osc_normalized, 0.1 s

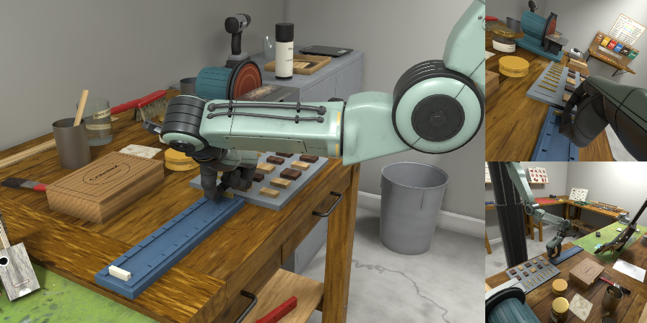R 649 6 28, 22 -13 -97, -10 -99 11, 0, tips 22 47 129, 25 63 131, 8 55 75, -13 51 68. Base. Camera 151 649 463, 52 -75 -41, -83 -56 -2

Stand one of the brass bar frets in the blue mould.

[0.001, 0.000, -0.010, 0.001, -0.007, 0.000, 1.00, 0.000, 0.000, 0.000, 0.000, 0.000, 0.000, 0.000, 0.000, 0.000, 0.000, 0.000, 0.000, 0.000, 0.000, 0.000]
